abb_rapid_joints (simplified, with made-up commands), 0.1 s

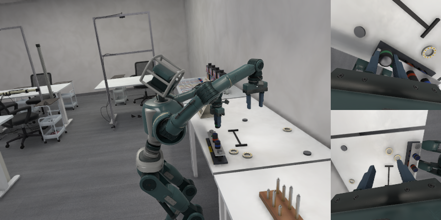R joints 142 29 -127 66 -48 102 109, 499 -244 328, 1 1 -100, -99 -13 -1, 55. L joints 98 25 -82 110 -79 98 99, 377 51 123, 0 1 -100, 23 -97 -1, 31. Torso joints 320. Base. Camera 13 -1384 747, 2 95 -32, 99 -6 -11
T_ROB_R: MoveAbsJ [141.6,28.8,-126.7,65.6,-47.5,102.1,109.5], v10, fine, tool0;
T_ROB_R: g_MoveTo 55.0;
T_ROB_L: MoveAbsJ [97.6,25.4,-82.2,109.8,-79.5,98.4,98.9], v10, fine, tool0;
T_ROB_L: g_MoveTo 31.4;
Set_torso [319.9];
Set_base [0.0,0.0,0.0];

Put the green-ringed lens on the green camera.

T_ROB_R: MoveAbsJ [141.6,28.7,-126.7,65.4,-47.5,102.3,109.4], v10, fine, tool0;
T_ROB_L: MoveAbsJ [98.6,20.3,-83.8,111.6,-78.2,95.3,112.7], v300, fine, tool0;
T_ROB_L: g_MoveTo 0.0;
Set_base [-0.1,-0.1,0.0];
